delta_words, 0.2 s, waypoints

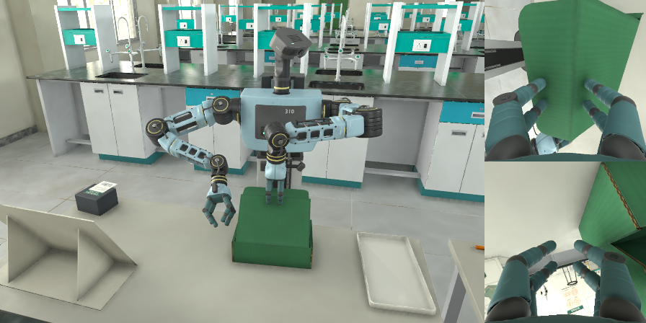R -85 687 1063, 3 59 -81, 95 -26 -15, 25, tips 18 -20 131, 19 21 131, -19 20 131, -19 -20 131. L 105 579 1058, 2 99 15, -14 15 -98, 56, tips 18 36 131, 19 -36 131, -19 -37 132, -19 36 131. Base. Camera 771, 0 40 92, 100 1 0

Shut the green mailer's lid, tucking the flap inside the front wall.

R right 7 up 3 away 8 tipaway 13 ccw 9 tipright 11t500500500i500500500m500500500r500500500 L right 0t500500500i500500500m500500500r500501500 B500500500
